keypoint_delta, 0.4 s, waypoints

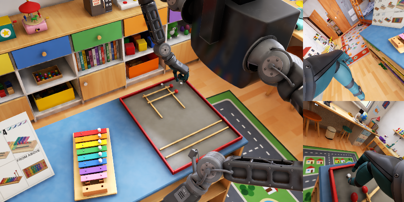R 169 1128 1292, 2 100 -1, 97 -2 -25, 12, tips 15 28 124, 15 66 125, 7 44 74, -10 40 66. L 74 932 444, 0 100 0, 86 0 50, 96, tips 15 12 123, 21 -106 124, 4 -106 125, -13 -107 122. Camera 1171, 1 71 71, 100 -1 0

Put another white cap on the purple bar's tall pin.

R503520502505500499497499502t500500500i500500500m500500499r500500499 L500500500
